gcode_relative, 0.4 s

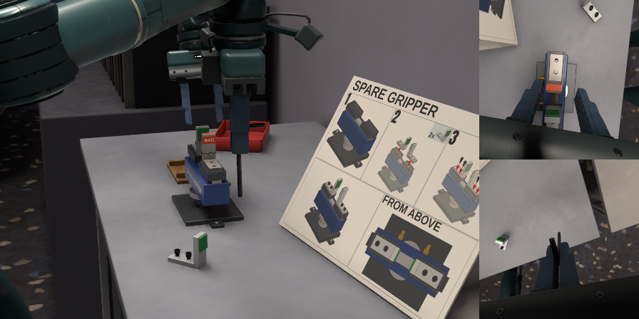R 390 -362 271, 1 0 -100, -17 -99 0, 5. L 445 59 191, 1 -32 -95, -98 16 -6, 45. Base. Camera 144 -1207 541, 27 91 -31, 96 -28 0

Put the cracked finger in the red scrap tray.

T1 G91 G1 X0.0 Y0.0 Z0.0 A0.0 B0.0 C0.0 S0.0
T2 G91 G1 X4.9 Y7.9 Z-7.8 A-1.0 B2.5 C7.2 S44.6
